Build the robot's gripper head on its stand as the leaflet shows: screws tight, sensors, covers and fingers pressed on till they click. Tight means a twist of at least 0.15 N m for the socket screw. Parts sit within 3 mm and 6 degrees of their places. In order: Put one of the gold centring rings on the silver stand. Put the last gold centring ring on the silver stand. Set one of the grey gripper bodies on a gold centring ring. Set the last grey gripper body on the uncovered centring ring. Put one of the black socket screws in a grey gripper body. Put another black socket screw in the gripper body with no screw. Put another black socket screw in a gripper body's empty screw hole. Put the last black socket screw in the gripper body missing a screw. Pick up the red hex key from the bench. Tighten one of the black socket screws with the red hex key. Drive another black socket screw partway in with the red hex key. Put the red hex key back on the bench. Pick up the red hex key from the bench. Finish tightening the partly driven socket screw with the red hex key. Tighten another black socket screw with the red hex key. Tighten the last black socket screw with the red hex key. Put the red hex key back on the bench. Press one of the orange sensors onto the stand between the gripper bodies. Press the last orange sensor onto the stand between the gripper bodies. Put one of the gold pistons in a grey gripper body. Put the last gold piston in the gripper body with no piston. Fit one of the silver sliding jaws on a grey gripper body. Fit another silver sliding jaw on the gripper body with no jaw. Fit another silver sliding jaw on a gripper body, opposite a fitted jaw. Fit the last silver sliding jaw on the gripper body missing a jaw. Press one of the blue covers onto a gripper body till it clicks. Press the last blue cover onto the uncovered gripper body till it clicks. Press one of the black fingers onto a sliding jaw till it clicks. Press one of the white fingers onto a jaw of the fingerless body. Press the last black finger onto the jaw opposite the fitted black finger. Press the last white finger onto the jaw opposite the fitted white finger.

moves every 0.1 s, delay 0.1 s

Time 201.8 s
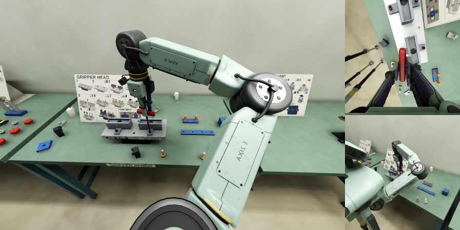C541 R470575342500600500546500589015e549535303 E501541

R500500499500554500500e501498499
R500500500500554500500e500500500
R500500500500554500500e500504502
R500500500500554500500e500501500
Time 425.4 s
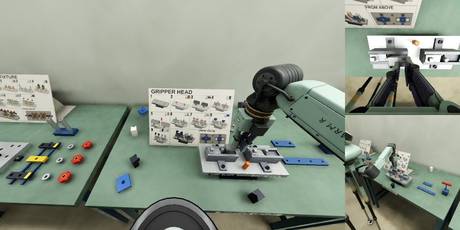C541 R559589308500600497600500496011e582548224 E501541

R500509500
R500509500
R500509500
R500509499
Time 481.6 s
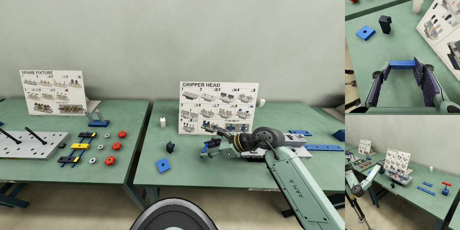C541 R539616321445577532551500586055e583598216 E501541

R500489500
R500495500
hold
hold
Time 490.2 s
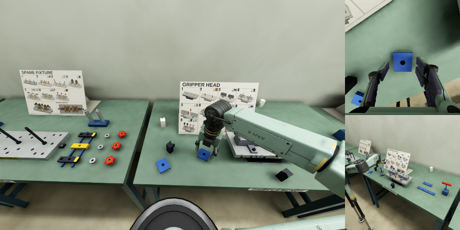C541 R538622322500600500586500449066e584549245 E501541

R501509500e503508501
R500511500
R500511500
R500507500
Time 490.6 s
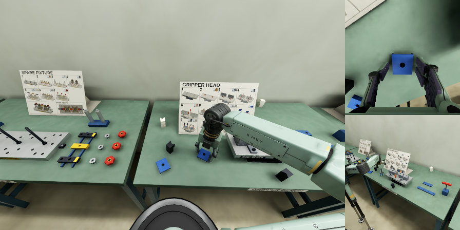C541 R538626322500600500586500449066e585551246 E501541

R500503500
hold
R500500500500500500460
R500500500500500500460
R500500500500500500460
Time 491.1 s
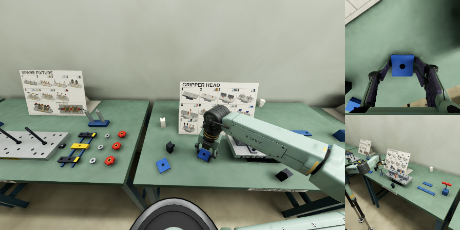C541 R538627322500600500586500449066e585552246 E501541

R500500500500500500460
R500500500500500500460
R500500500500500500490
R500500500500500500490
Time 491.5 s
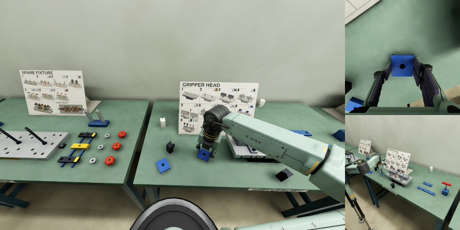C541 R538627322500600500586500449051e585552246 E501541

R500500500500500500490
R500499500
R500496500
R500493500
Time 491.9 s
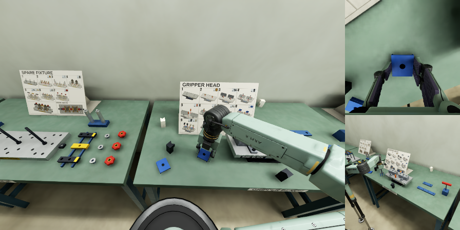C541 R538627322500600500586500449050e585552246 E501541

R501489500
R501487500
R500488500
R500492500
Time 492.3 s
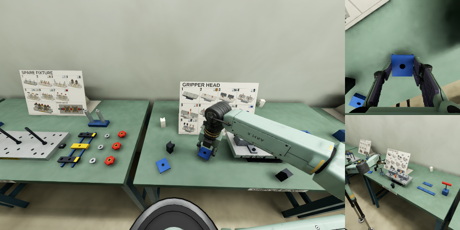C541 R538623322500600500586500449050e584550245 E501541

R500496500
hold
hold
R504495501500501500500
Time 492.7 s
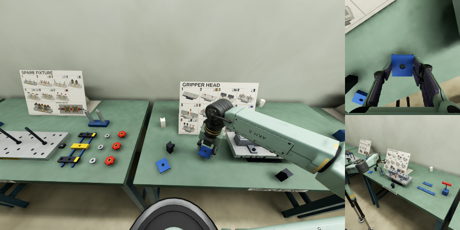C541 R538621322500600500586500449050e584549245 E501541

R509489501500503500500
R517480501500506500500
R524472501500508500500e500501487
R531465502500510500500e502507487
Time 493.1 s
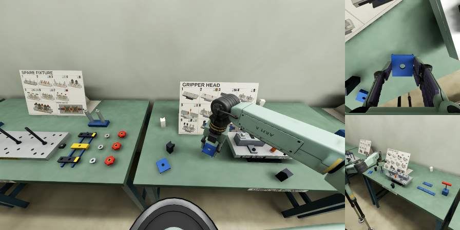C541 R544614322500600500583500444050e584547242 E501541

R535462502500512500500e499499488
R538461502499513500500e496489490
R539464502499513500500
R543472503500514499500
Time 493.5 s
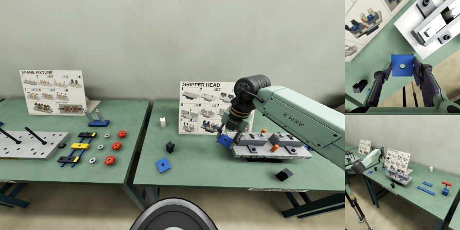C541 R561596323499600499570500428050e583545236 E501541

R548480503500516499500
R551488502500517499500
R554493503500518499500
R553498503500517499500
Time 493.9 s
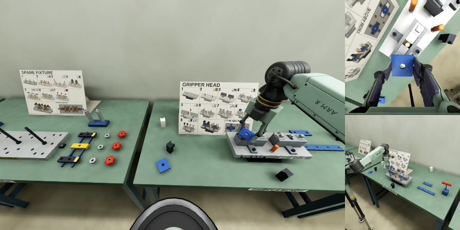C541 R580590324499600500553500415050e582543235 E501541

R554500503500518499500
R554501503500518499500
R555501503500518499500
R554502503501518499500
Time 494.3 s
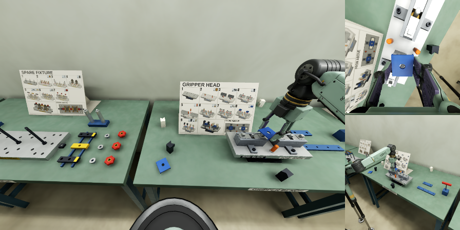C541 R603590325499600499528499404050e582544238 E501541

R553503503501518499500
R548504503500516498500
R539504503500513498500
R528504502500509498500
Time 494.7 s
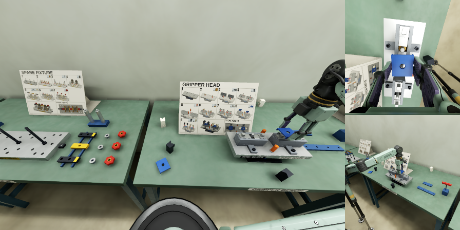C541 R624591326499600500504500400050e583546247 E501541

R516504502500505499500
R506503502
hold
hold
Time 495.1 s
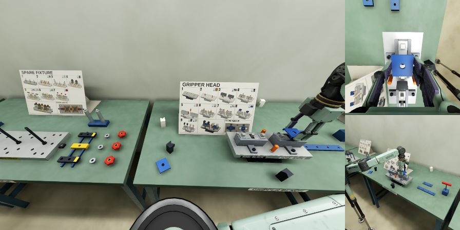C541 R631592326500600500497500400050e583548252 E501541

hold
R501503500
R501506499
R501508499
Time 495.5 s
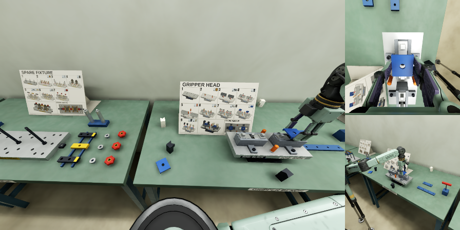C541 R631593326500600500497500400050e583548251 E501541

R500508500
R500508500
R500509500
R500508500
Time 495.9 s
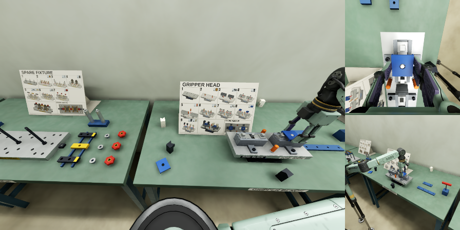C541 R631596326500600500497500400050e584549251 E501541

R500507500
R500504500
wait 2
R500504500
R500506500
R500508500
R500510500
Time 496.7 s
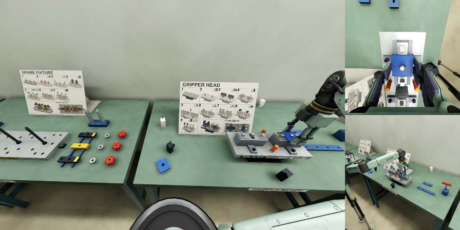C541 R631598326500600500497500400050e584551250 E501541

hold
hold
R500506500
R500503500
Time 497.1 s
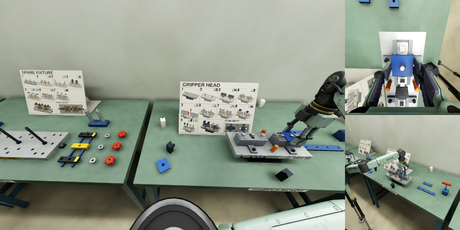C541 R631598326500600500497500400050e585551250 E501541

R500500500
R500497500
R500496500
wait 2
R500496500500500500511
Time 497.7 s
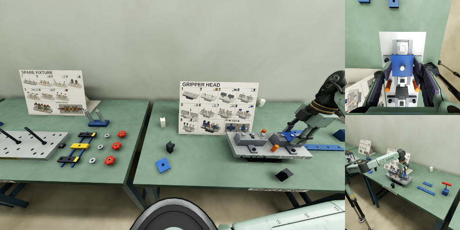C541 R631598326500600500497500400050e584550250 E501541

hold
hold
hold
R500492500
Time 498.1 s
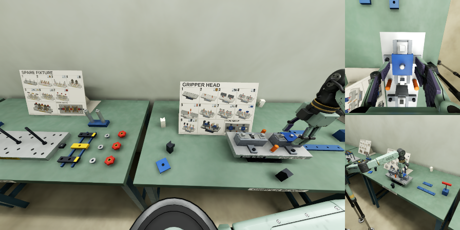C541 R631597326500600500497500400061e584550250 E501541

R500473500
R500469500
R500483500
hold
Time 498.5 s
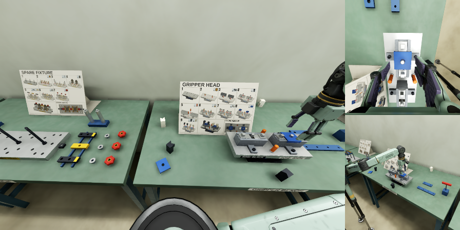C541 R631589326500600500497500400061e583546252 E501541

hold
hold
B499498500
R500500500 B497492500
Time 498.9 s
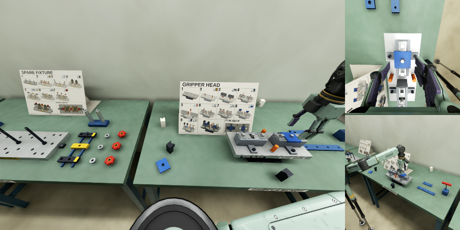C541 R631588326500600500497500400061e582546253 E501541

B495483500
B493475500
B490468500
B488464500
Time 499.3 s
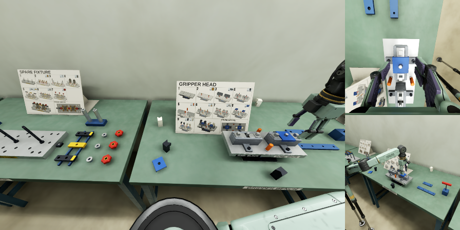C541 R631588326500600500497500400061e582546252 E501541

B488463500
B489465500
B490467501
B492474501
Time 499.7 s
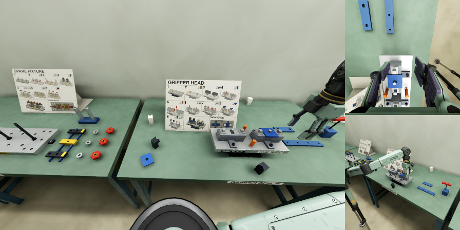C541 R631588326500600500497500400061e584546252 E501541

B494481500
B497490499
hold
hold
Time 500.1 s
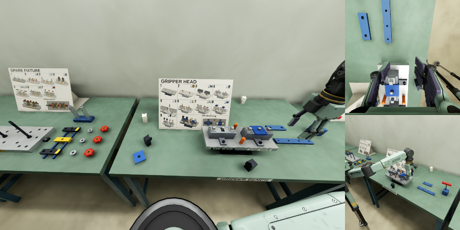C541 R631588326500600500497500400061e582546253 E501541

hold
hold
hold
hold
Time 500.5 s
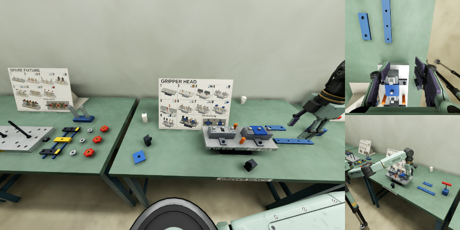C541 R631588326500600500497500400061e582546253 E501541

hold
hold
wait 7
R493499500500498500506
R485500499500495500500
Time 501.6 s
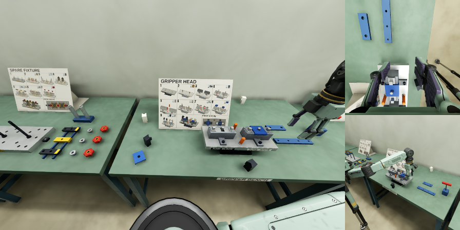C541 R631588326500600500497500400061e582546252 E501541

R473500498500491500500
R462501498500487500500
R453502498500484500500
R447503497500482501500
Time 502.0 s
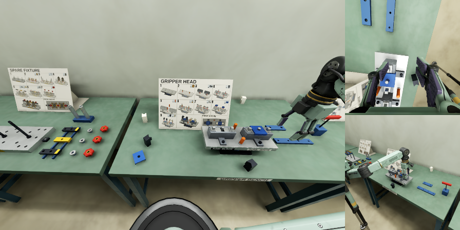C541 R615588326501600500516500401067e582544243 E501541

R445503497500481501500
R444502497500480501500
R445502497499481501500
R445502498499481501500
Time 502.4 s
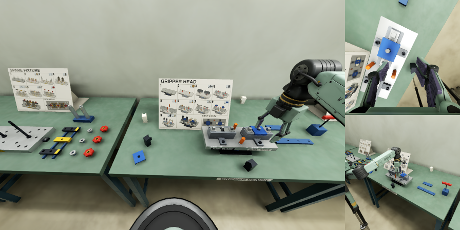C541 R594589324501600500540500408067e582542236 E501541

R446503498500481501500
R445503497500481502500
R445505497500481502500
R445507498500481501500
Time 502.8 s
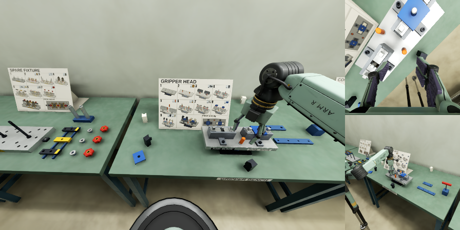C541 R568591323501600500567500425067e581542234 E501541

R445510498499482501500
R446512498499482501500
R446514498500481501500
R447515498500482501500e503507522
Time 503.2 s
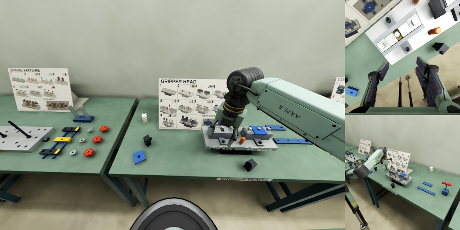C541 R547595322501600500582499443067e581542238 E501541

R447516498500482501500
R447516498500482501500
R446516497500481501500e502518541
R447515497500482501500e500521546
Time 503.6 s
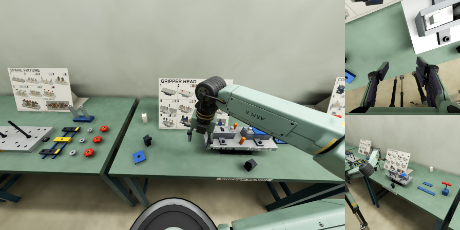C541 R524602321501600500594499467067e582543250 E501541

R447516498500482501500
R447516498500482501500
R447516497500482501500
R447516498500482501500
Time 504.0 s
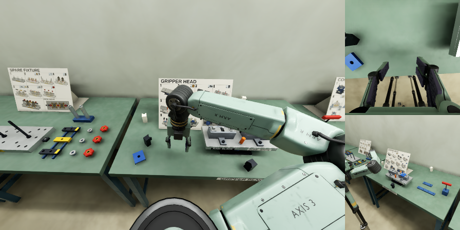C541 R498610320500600500600500498067e577548275 E501541

R448515498500482500500
R447515498500482501500
R447515497500482501500
R448515497500482501500e461508548
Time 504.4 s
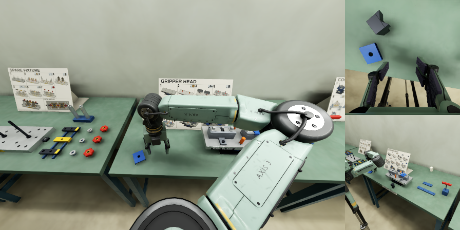C541 R479616319501600500598500521067e567547292 E501541

R454513498500484501500
R462512499500487501500
R472508499501491501500
R484504499501495501500
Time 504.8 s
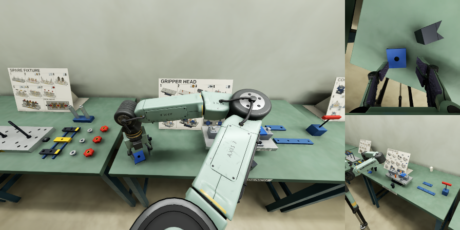C541 R460622318501600499591500542067e551550310 E501541

R493502500
R498501500500499500500
hold
hold
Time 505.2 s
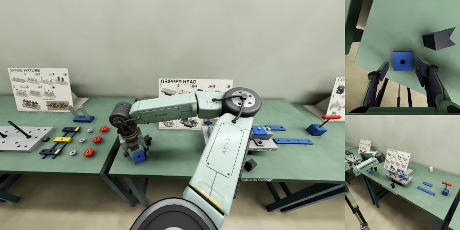C541 R457622318501600500589500546067e546550313 E501541

R500502502
R500504503
R500505502
R500505501
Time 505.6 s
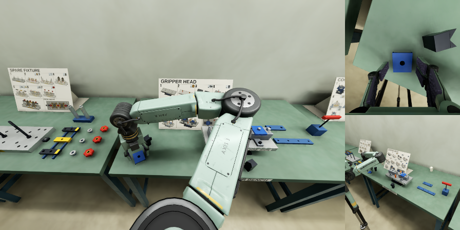C541 R457623319500600500589500545067e546551313 E501541

R500508501
R500510500
R500507499
R500503500
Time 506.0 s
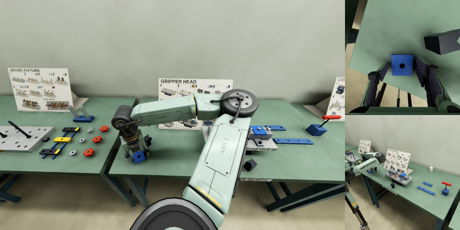C541 R457627319500600500589500545067e546552314 E501541

hold
R500500500500500500460
R500500500500500500460
R501500500500500500460
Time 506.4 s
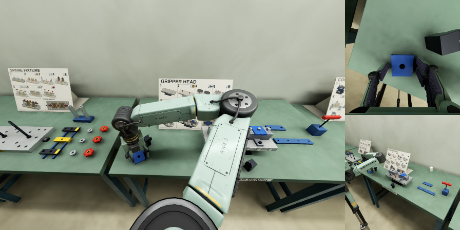C541 R457627319500600500589500546065e546552314 E501541

R501500500500500500460
R500500500500500501460
R499500500500500500490
R500500500500500500490
